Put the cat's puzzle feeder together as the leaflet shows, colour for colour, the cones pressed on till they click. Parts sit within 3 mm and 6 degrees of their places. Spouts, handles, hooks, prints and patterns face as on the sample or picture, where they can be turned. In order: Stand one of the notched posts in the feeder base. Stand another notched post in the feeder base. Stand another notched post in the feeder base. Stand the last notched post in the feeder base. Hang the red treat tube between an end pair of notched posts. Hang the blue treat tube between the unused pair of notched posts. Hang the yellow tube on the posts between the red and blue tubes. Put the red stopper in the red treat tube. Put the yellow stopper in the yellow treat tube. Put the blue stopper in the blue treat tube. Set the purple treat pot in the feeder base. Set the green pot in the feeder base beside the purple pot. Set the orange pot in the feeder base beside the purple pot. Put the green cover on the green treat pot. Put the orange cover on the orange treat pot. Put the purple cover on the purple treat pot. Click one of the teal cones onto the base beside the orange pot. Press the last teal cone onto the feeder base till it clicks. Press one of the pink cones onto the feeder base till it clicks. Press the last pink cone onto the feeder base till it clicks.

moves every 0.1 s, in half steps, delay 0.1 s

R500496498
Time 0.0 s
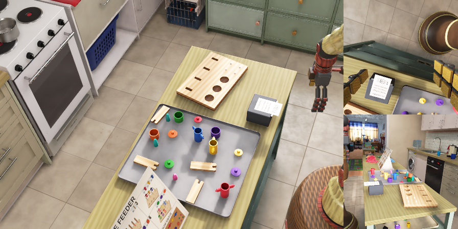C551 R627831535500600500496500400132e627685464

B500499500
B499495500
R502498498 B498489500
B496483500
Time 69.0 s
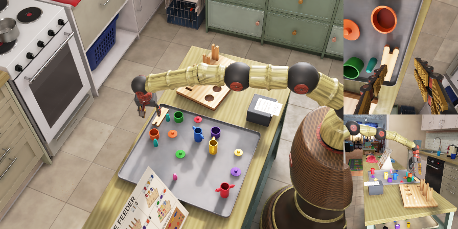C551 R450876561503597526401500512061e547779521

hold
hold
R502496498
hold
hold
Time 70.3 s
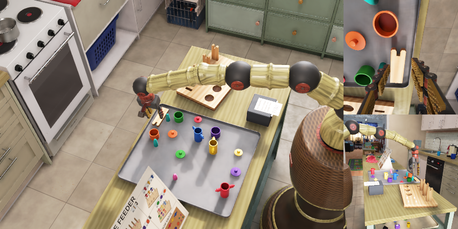C551 R456877558509597524407500536049e548777521

R515516495500512500500
R506512497
R504502498
hold
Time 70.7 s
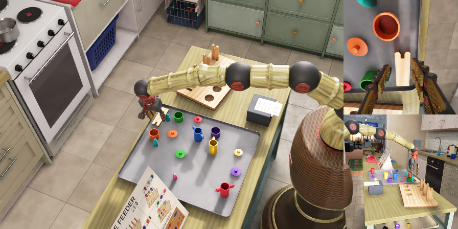C551 R458880558511597524409500541049e548778521

hold
R504504500
R502514500
R502518500
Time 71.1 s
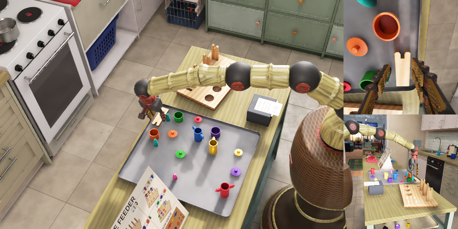C551 R458881558511597524409500541049e548779521

R502514498
R504512498
R506510499
R504504498
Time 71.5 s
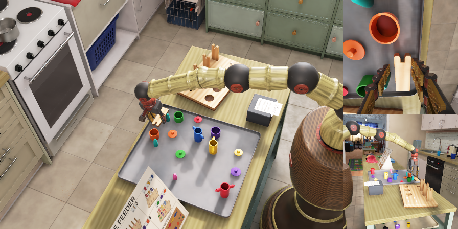C551 R458885558511597524409500541049e548781521

hold
Re488516503
hold
hold
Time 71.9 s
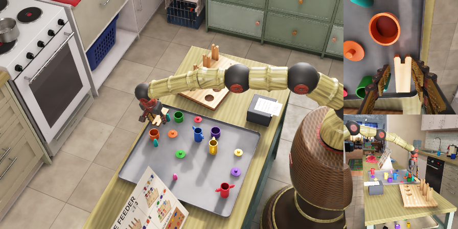C551 R458885558511597524409500541049e547781521

hold
hold
R504496500500500500478
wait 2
R502496498
hold
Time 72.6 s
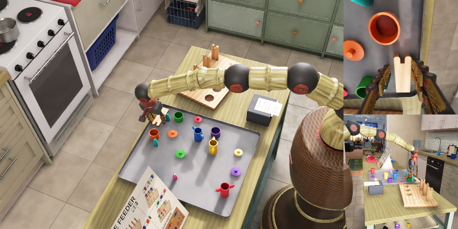C551 R458885558511597524409500541041e547781521

hold
hold
hold
hold
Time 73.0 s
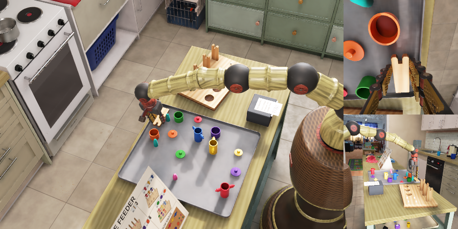C551 R458885558511597524409500541037e547781521

hold
hold
hold
hold
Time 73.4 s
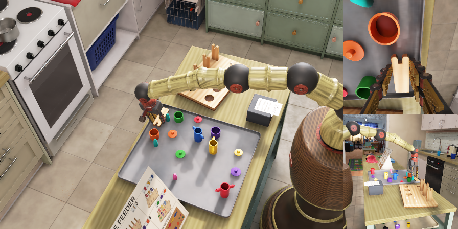C551 R458885558511597524409500541037e547781521

hold
hold
R502498498
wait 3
R504476500500496500500
R504454500502486496500
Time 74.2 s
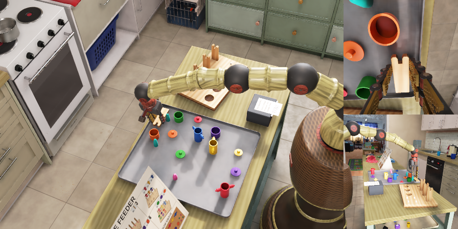C551 R458884558511597524409501540037e547781521

R504436502505464488500
R506438501508444479500
R510440505511432471500
R511440511511430467500
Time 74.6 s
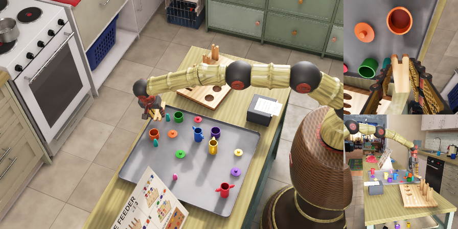C551 R458873559513594532401511507037e548774518

R518444520510432463500
R525448529508434459500
R533456535507436454500
R536464540505438452500
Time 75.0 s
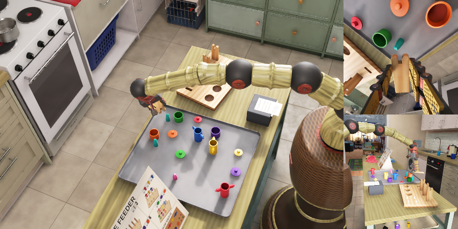C551 R463863564520587546415539464037e548769516

R540474544505440448500
R540478546503442446500
R543486549502446442500
R541486548500448440500
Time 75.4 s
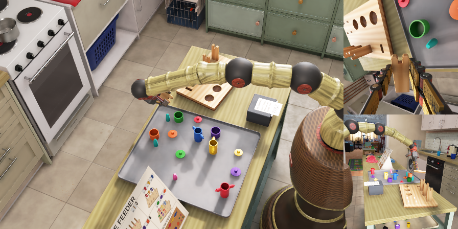C551 R470859574530576558456564437037e547769517

R543488549498450438500
R543490549496454437500
R543492549494458435500
R543494549493460433500
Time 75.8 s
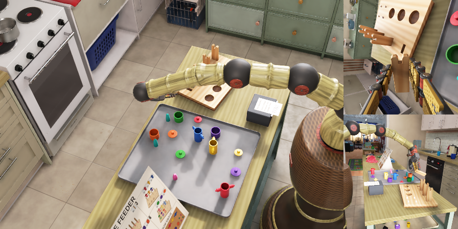C551 R478857584540562567509570429037e546773519

R542496546491462431500
R542496546489464431500
R544498547487468430500
R544498547487472428500
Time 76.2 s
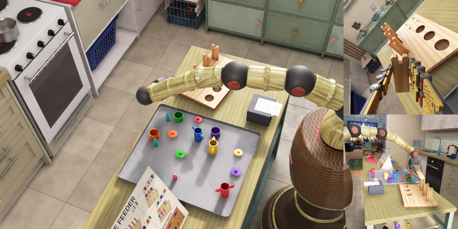C551 R486857594548546575557548433037e545778522

R540506544487476430500
R534514538487478432500
R524518524489484447500
R513518509492488463500
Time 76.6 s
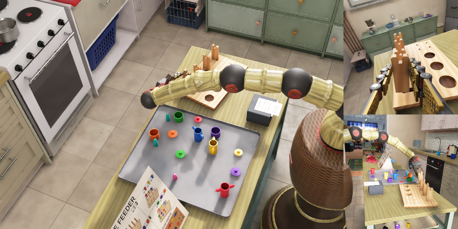C551 R492860602554529579580510441037e544788525

R506508501496494481500
hold
hold
hold
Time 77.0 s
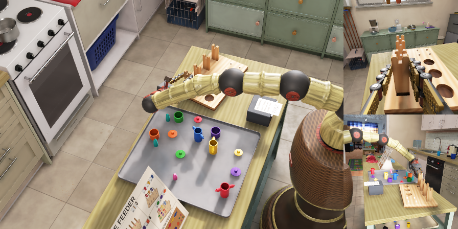C551 R492862602555526580582502443037e543790525

R502506496
R502514496
R502516498502498500500
R502510498
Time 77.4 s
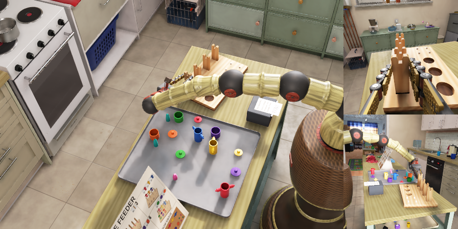C551 R492865602555525580582502443037e543793525

R504508498
R506512497
hold
hold
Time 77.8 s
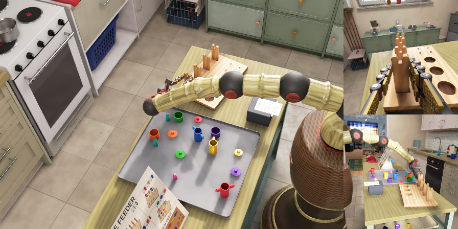C551 R492865602554524581583504444037e543795525

hold
R506502499
R506492499
R504488498492500501500
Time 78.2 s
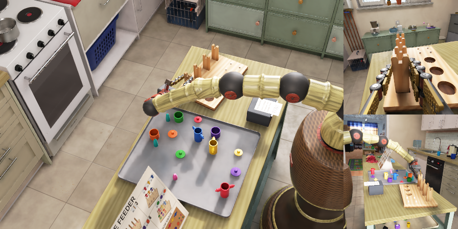C551 R492865602554525581583503444037e543794525

R502484498492502503500
R502484498494502503500
hold
R504496496
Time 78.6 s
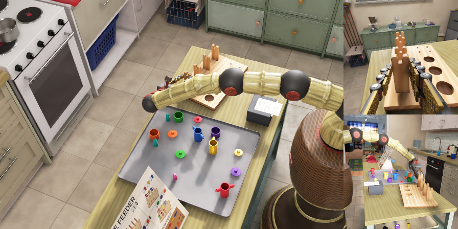C551 R492863602554529579582501443037e543790525

hold
hold
hold
R504496498504498498500
R504498498508498497500
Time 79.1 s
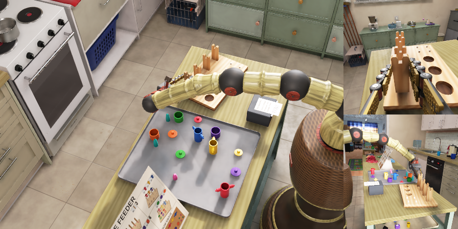C551 R492863602554529579582501443037e543790525

hold
hold
hold
hold
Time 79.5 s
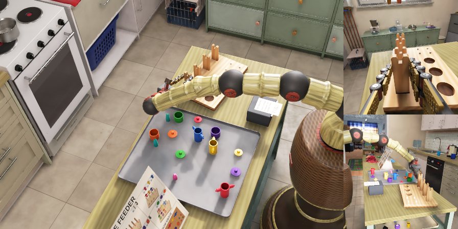C551 R492864602554525580583502444037e543792525

R504502498
R506508499
R506512499
R504510498
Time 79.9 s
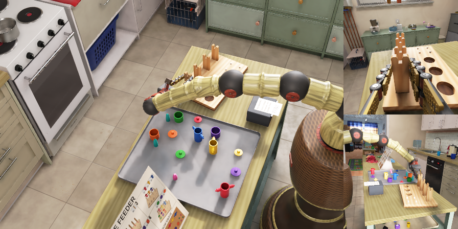C551 R493865602554525580583502444037e543793525

R504508498
hold
hold
R506510499
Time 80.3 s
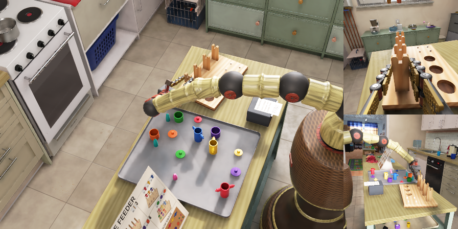C551 R493866602554525580583503444037e543794525

R508520499498500502500
R508528497496500502500
R510526497
R510522497
